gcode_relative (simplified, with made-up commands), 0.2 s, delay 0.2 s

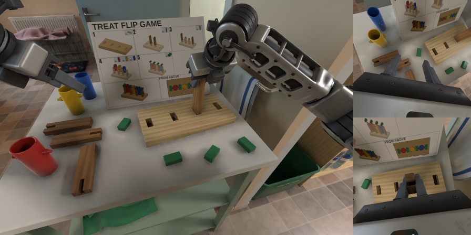R 549 -111 135, 54 15 -83, 28 -96 0, 18. L 461 215 195, 52 -24 -82, -42 -91 0, 58. Base. Camera 123 -7 377, 74 -6 -67, -9 -100 0

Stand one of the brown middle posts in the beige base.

T1 G91 G1 X-0.1 Y0.1 Z-4.8 A0.1 B0.2 C0.0 S8.2
